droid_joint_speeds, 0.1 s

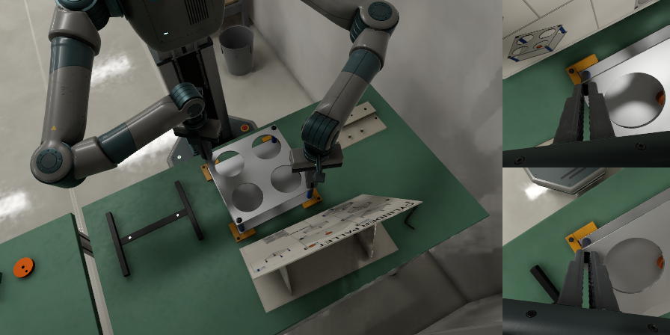R joints 70 32 -85 131 -107 97 -44, 424 -104 103, 0 0 -100, 63 77 0, 8. L joints 80 27 -90 87 -99 85 40, 662 132 102, 0 0 -100, -35 -94 0, 8. Torso joints 800. Base. Camera 1015 -162 1013, -46 15 -87, 44 90 -7

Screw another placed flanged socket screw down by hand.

[-0.19, -0.04, 0.23, -0.03, -0.03, 0.22, 2.01, 1.00, 0.05, 0.00, -0.08, 0.01, 0.03, -0.05, -2.07, 1.00, 0.000, 0.000, 0.000, 0.00]
